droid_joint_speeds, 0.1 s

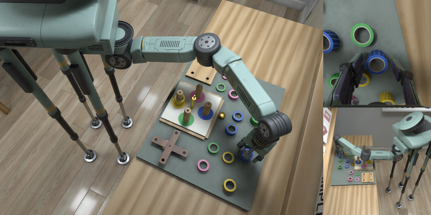R joints 5 105 93 63 75 94 68, 738 -382 919, 0 0 -100, 70 -71 0, 58. Torso joints 618. Base. Camera 419 -686 1819, -2 48 -88, 100 3 0

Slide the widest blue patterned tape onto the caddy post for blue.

[0.01, -0.05, 0.03, 0.00, 0.03, -0.04, 0.00, 0.51, 0.000, 0.000, 0.000, 0.00]
